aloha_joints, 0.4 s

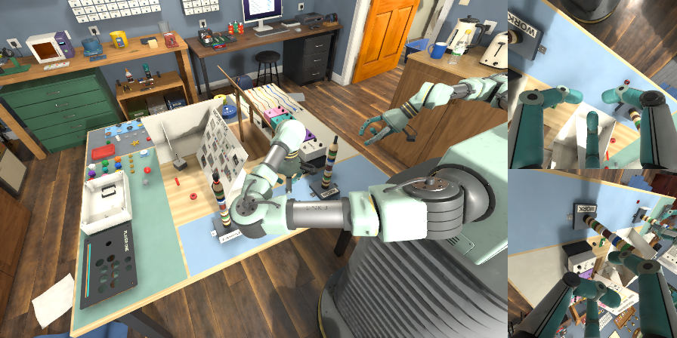R joints 81 50 -84 132 90 -63 37, 433 -66 259, 27 60 -75, 31 68 66, 50, tips 0 28 102, 31 17 147, -31 17 147. L joints 63 59 -59 119 127 -128 75, 418 308 196, 0 -1 -100, -90 44 0, 31, tips 0 24 133, 20 -12 133, -21 -12 132. Torso joints 414. Base. Camera -76 629 857, 67 -26 -70, -42 -91 -5
[1.106, 1.030, -1.038, 2.080, 2.224, -2.235, 1.315, 0.22, 0.000, 0.024, 0.133, 0.020, -0.012, 0.133, -0.021, -0.012, 0.132, 1.422, 0.876, -1.459, 2.310, 1.566, -1.107, 0.652, 0.35, 0.000, 0.028, 0.102, 0.031, 0.017, 0.147, -0.031, 0.017, 0.147, 0.414, 0.000, 0.000, 0.000]

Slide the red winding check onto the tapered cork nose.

[0.698, 1.151, -0.819, 1.974, 1.904, -1.987, 0.803, 0.22, 0.000, 0.023, 0.132, 0.021, -0.012, 0.133, -0.021, -0.012, 0.133, 1.420, 0.876, -1.460, 2.309, 1.564, -1.107, 0.651, 0.35, 0.000, 0.028, 0.103, 0.031, 0.017, 0.147, -0.031, 0.017, 0.147, 0.414, 0.000, 0.000, 0.000]
